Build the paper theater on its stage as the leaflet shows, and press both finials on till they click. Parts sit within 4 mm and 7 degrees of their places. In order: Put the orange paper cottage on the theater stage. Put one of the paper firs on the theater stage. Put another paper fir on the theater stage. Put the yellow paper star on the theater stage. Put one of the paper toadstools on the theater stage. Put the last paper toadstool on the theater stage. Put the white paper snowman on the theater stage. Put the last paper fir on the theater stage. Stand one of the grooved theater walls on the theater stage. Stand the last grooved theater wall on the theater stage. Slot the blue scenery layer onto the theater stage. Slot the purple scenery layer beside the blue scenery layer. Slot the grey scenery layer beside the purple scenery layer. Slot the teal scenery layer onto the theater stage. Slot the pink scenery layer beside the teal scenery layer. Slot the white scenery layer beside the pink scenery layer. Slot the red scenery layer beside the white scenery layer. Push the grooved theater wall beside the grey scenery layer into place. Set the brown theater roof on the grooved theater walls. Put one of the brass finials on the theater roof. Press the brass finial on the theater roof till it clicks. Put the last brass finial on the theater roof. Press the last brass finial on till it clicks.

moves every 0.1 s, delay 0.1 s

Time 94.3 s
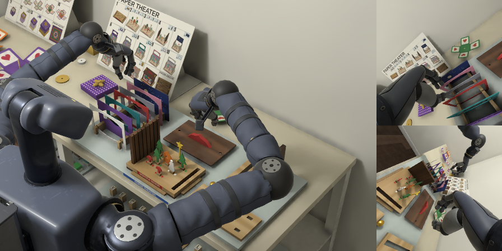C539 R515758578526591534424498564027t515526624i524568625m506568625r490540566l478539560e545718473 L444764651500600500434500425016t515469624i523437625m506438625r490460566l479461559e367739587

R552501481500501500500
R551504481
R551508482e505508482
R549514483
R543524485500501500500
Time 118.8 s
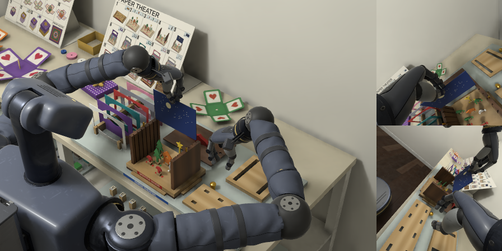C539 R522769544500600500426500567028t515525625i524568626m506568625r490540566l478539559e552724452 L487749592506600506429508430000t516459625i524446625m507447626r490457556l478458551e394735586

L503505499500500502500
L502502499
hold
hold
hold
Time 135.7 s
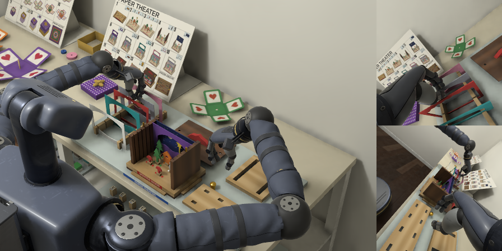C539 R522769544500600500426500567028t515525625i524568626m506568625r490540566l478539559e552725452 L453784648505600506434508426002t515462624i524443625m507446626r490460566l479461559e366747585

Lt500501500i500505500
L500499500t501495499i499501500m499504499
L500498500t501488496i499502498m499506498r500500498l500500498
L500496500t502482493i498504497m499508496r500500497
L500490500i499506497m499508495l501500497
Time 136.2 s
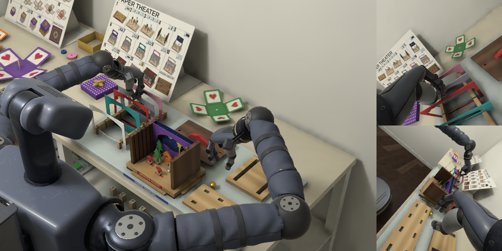C539 R522769544500600500426500567028t515525625i524568626m506568625r490540566l478539559e552725452 L453784648505600506434508426000t515461625i524447625m506448626r490460566l479461559e366747585

L500481499t502485494m499509495r500500497
L501467498r500500497l501499498
L501455497i498506498r500500497l500500498
L504450491r500500497l500500498
L508451483e505476503
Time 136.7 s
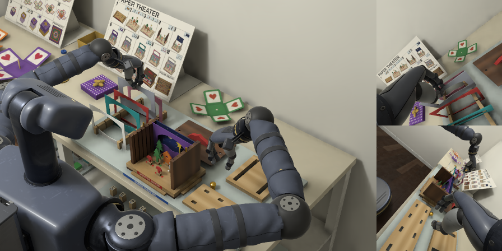C539 R522769544500600500426500567028t515525625i524568626m506568625r490540566l478539559e552725452 L453770647505600506434508426000t515459624i524447625m505448625r490460561l479460555e367742586

L512456475t501485495r500499497l500499498e505479502
L514461468
L517469461
L520475457i499507497m500508496r499499498l500499499
L521481455
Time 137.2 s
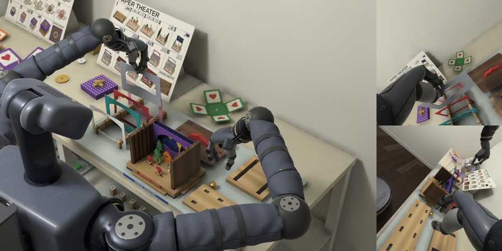C539 R522769544500600500426500567028t515525625i524568626m506568625r490540566l478539559e552725452 L460748633505600506434508425000t515459624i523446625m505448625r490459558l479460552e370732587

L522485454
L522488452e517489500
L522490452r500499499l500499499
L522491452
L522493453
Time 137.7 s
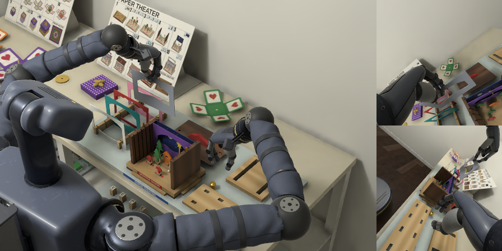C539 R522769544500600500426500567028t515525625i524568626m506568625r490540566l478539559e551725452 L472740607505600506434508425000t515459624i524447625m506448625r490458556l478458551e379727588

L520498456
L517502462
L511511475
L506518488499500500500
L502518496
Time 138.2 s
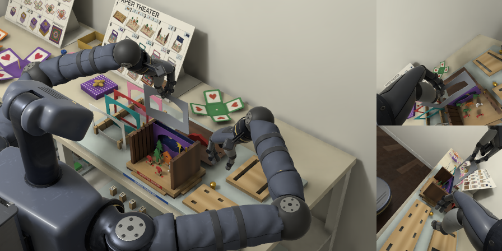C539 R522769544500600500426500567028t515525625i524568626m506568625r490540566l478539559e551725452 L482741585505600506434508425000t515459624i524447625m506448625r490457556l478458551e391727586

L500514499
L499508500
L500504500
L500502500
hold
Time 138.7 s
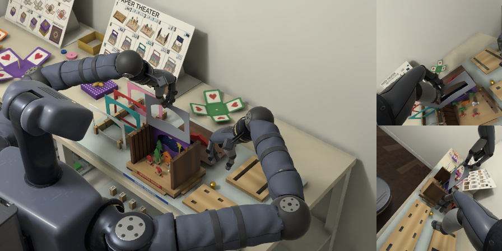C539 R522769544500600500426500567028t515525625i524568626m506568625r490540566l478539559e551725452 L482747585505600506434508425000t515459624i524447625m506448625r490457556l478458551e391729587

hold
hold
L500502502501503501500t500485494
L500505503501505501500
L500509502
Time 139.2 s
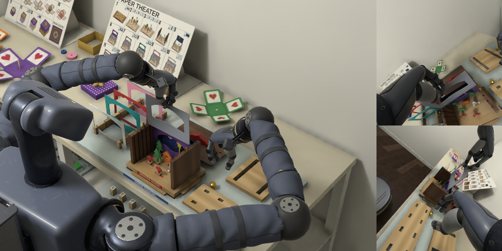C539 R522769544500600500426500567028t515525625i524568626m506568625r490540566l478539559e551725452 L482748585505600506432508427000t515459624i524447625m506448625r490457556l478458551e391730587

L500510500500501500500
L500509498502501501500
L500506497503500501500
hold
hold
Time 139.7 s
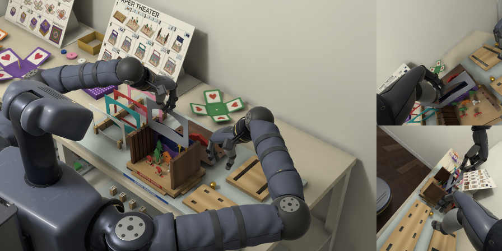C539 R522769544500600500426500567028t515525625i524568626m506568625r490540566l478539559e551725452 L482752585504600509430509429000t514459624i524447625m506448625r490457556l478458551e390732587

hold
L500504500
L500508500
L500516500
L499522500501500500500
L499527500
